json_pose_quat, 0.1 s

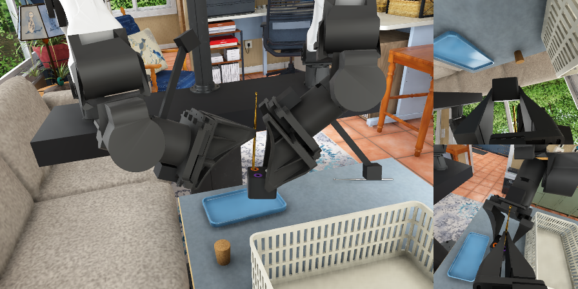R 479 -18 953, -12 87 -48, 98 19 11, 3. L 481 15 867, -12 -79 -60, 97 -23 12, 44. Camera 907 -135 1163, -88 14 -46, 20 98 -8
{"right": {"position": [0.479, -0.018, 0.953], "rotation": [0.363, -0.524, -0.682, -0.358], "gripper": 0.003}, "left": {"position": [0.481, 0.015, 0.867], "rotation": [0.315, 0.719, 0.534, -0.314], "gripper": 0.044}}

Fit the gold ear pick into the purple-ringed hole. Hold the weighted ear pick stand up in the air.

{"right": {"position": [0.481, -0.015, 0.950], "rotation": [0.367, -0.524, -0.680, -0.358], "gripper": 0.000}, "left": {"gripper": 0.034}}
